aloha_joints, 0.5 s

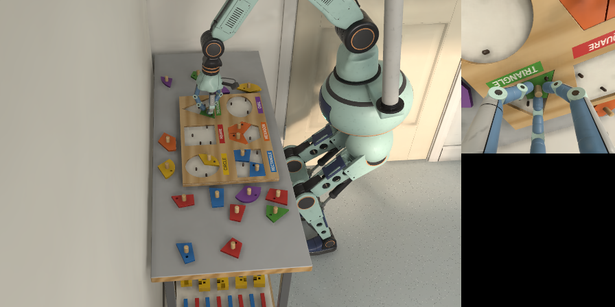R joints -4 29 107 3 29 -35, 470 48 787, 7 4 -100, 79 61 8, 19, tips 0 -18 146, 15 9 146, -15 8 146. Torso joints 198. Base. Camera 568 1567 1952, -9 -74 -67, -99 11 1
[-0.077, 0.514, 1.864, 0.049, 0.507, -0.619, 0.13, 0.000, -0.018, 0.146, 0.015, 0.009, 0.146, -0.015, 0.008, 0.146, 0.198, 0.000, 0.000, 0.000]

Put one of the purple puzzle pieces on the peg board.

[-0.067, 0.450, 1.851, 0.053, 0.584, -0.665, 0.21, 0.000, -0.023, 0.146, 0.020, 0.012, 0.146, -0.020, 0.011, 0.146, 0.198, 0.000, 0.000, 0.000]
